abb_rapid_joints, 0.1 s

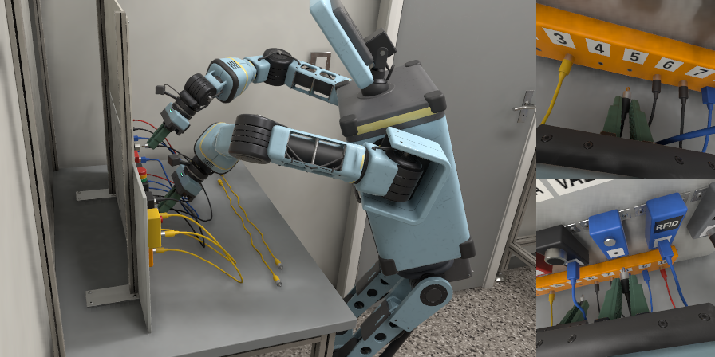R joints 126 19 -104 77 -102 50 -137, 694 -44 225, 61 27 -74, 40 -92 0, 13. L joints 126 8 -125 86 -116 68 -67, 631 88 91, 60 26 -75, 40 -92 1, 13. Torso joints 444. Base. Camera 296 1383 848, 4 -90 -44, -99 -7 7
T_ROB_R: MoveAbsJ [126.4,19.4,-104.1,77.0,-101.7,49.9,-137.4], vmax, fine, tool0;
T_ROB_R: g_MoveTo 12.5;
T_ROB_L: MoveAbsJ [126.4,8.1,-124.9,85.9,-116.0,68.1,-67.5], vmax, fine, tool0;
T_ROB_L: g_MoveTo 12.5;
Set_torso [444.5];
Set_base [0.0,0.0,0.0];

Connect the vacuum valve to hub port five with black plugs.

T_ROB_R: MoveAbsJ [126.3,19.1,-104.1,76.4,-101.8,49.7,-137.4], vmax, fine, tool0;
T_ROB_R: g_MoveTo 0.0;
T_ROB_L: MoveAbsJ [126.2,8.1,-125.0,85.5,-116.2,67.9,-67.5], vmax, fine, tool0;
T_ROB_L: g_MoveTo 0.0;
Set_base [0.0,-0.1,0.0];
